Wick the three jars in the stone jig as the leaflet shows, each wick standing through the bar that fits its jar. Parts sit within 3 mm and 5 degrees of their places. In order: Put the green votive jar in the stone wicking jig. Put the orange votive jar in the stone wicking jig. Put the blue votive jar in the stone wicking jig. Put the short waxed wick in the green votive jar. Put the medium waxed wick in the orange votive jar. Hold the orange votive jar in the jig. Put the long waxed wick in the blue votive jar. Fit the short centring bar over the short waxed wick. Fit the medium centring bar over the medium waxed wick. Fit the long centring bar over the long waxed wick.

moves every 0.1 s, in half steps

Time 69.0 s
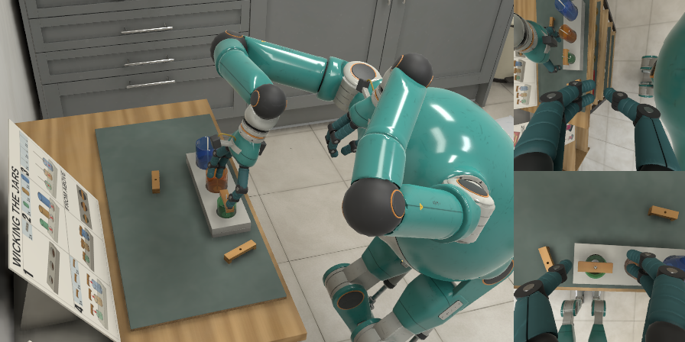C540 R491731521462592491462493592080t500450646i512547647m488549647e492689595 L552698512459589518589536526012t500515645i512486647m488485647e552665434

R437488543500506503500
R424508550500506503500
R420520555499506504500
R419524556499506504500e514510562
R420524555e514514556
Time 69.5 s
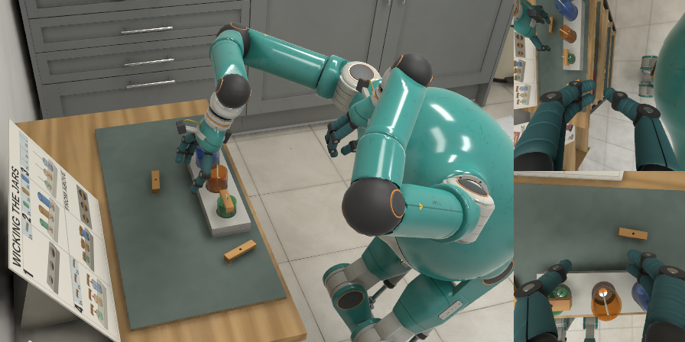C540 R470734535460591493467493594081t500450646i512548647m488549647e494692611 L552698513459589518589536526012t500515645i512486647m488485647e552665434

R422522553497504503500e515514552
R422526553499506504500
R426526552499506504500
R442528539500504503500
R460528529500504503500
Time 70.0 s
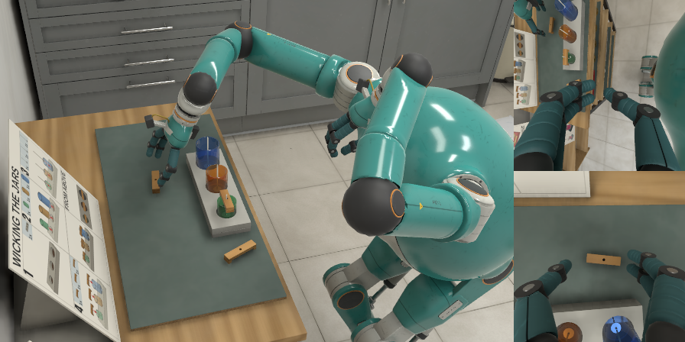C540 R452741547457590494471493595081t500450646i512548647m488549647e497696621 L552698513459589518589536526012t500515645i512486647m488485647e552665434

R478526515
R492520506
R499510501
R500504500
hold
hold
